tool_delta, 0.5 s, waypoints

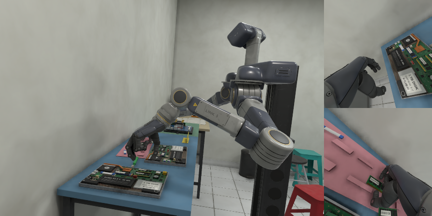R -99 404 1408, -2 100 1, -100 -2 9, 23, tips 17 20 106, 17 73 107, 7 43 74, -10 40 66, -21 39 60. L -47 252 729, 0 100 0, 100 0 2, 52, tips 15 -13 124, 24 -80 125, 7 -80 125, -10 -40 66, -22 -39 60. Base. Camera 404, 1 11 99, 100 -7 0

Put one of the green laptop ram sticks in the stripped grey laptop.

R500500502500500500491t501505500i501493500m500500500r500500499l500500500 L500500500500500500501t500501500r500500500l500499500 B500500500
